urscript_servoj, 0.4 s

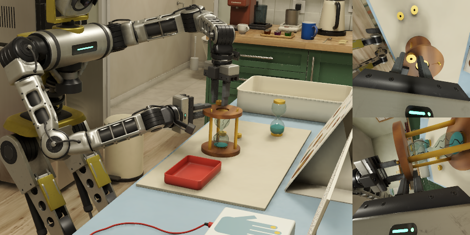R joints 33 7 -39 88 -93 35 35, 502 130 939, 31 95 0, 0 0 -100, 12. L joints 109 31 -107 78 -73 87 119, 522 175 962, 0 0 -100, 96 -26 0, 34. Torso joints 348. Base. Camera 1401 -1405 1451, -53 80 -29, 83 56 3
servoj([0.5748, 0.1216, -0.6891, 1.5438, -1.6212, 0.6188, 0.6098]) # right
rq_move(228) # right
servoj([1.8954, 0.5467, -1.8626, 1.3616, -1.2727, 1.5189, 2.0709]) # left
rq_move(175) # left
set_torso([0.348])
set_base([0.000, 0.000, 0.0000])

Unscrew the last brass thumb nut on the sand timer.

servoj([0.5746, 0.1217, -0.6891, 1.5438, -1.6208, 0.6187, 0.6089]) # right
rq_move(255) # right
servoj([1.8630, 0.5545, -1.8075, 1.3615, -1.3128, 1.5503, 1.1265]) # left
set_base([0.000, 0.000, 0.0001])
